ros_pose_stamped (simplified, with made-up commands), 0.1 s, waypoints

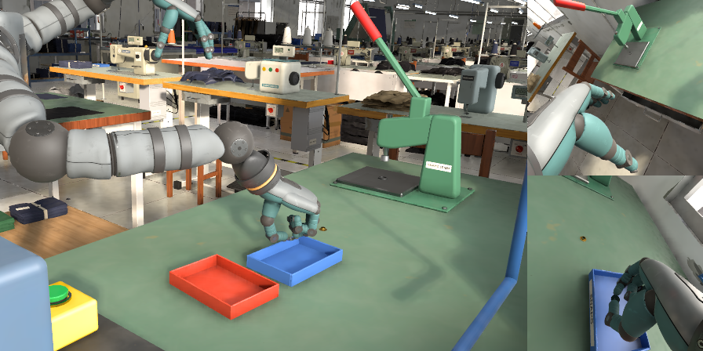R 537 -386 32, 8 9 -99, 100 1 8, 2, tips 17 33 106, 18 58 108, 6 44 70, -10 41 63, -21 40 56. L 446 69 316, 0 0 -100, -100 0 0, 96, tips 15 12 123, 21 -106 124, 4 -106 125, -13 -107 122, -28 -104 102. Camera 202 -1131 380, 34 90 -27, 94 -34 4
right_pose: {position: {x: 0.5369, y: -0.3863, z: 0.0318}, orientation: {x: -0.699, y: -0.712, z: -0.059, w: 0.004}}
right_gripper: {position: 0.0024}
right_thumb: {thumb_x: 0.0173, thumb_y: 0.0335, thumb_z: 0.1061}
right_index: {index_x: 0.0183, index_y: 0.0580, index_z: 0.1080}
right_middle: {middle_x: 0.0061, middle_y: 0.0438, middle_z: 0.0700}
right_ring: {ring_x: -0.0101, ring_y: 0.0405, ring_z: 0.0627}
right_little: {little_x: -0.0215, little_y: 0.0401, little_z: 0.0564}
left_pose: {position: {x: 0.4458, y: 0.0685, z: 0.3160}, orientation: {x: -0.707, y: 0.707, z: 0.001, w: 0.000}}
left_gripper: {position: 0.0960}
left_thumb: {thumb_x: 0.0150, thumb_y: 0.0120, thumb_z: 0.1231}
left_index: {index_x: 0.0211, index_y: -0.1056, index_z: 0.1242}
left_middle: {middle_x: 0.0040, middle_y: -0.1062, middle_z: 0.1253}
left_ring: {ring_x: -0.0126, ring_y: -0.1069, ring_z: 0.1215}
left_little: {little_x: -0.0282, little_y: -0.1044, little_z: 0.1022}

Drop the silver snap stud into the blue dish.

right_pose: {position: {x: 0.5388, y: -0.4044, z: 0.0080}, orientation: {x: -0.706, y: -0.706, z: -0.060, w: 0.001}}
right_gripper: {position: 0.0014}
right_thumb: {thumb_x: 0.0172, thumb_y: 0.0344, thumb_z: 0.1053}
right_index: {index_x: 0.0185, index_y: 0.0553, index_z: 0.1068}
right_middle: {middle_x: 0.0060, middle_y: 0.0438, middle_z: 0.0712}
right_ring: {ring_x: -0.0102, ring_y: 0.0406, ring_z: 0.0631}
right_little: {little_x: -0.0206, little_y: 0.0394, little_z: 0.0577}
left_pose: {position: {x: 0.4456, y: 0.0687, z: 0.3161}, orientation: {x: -0.707, y: 0.707, z: 0.001, w: 0.000}}
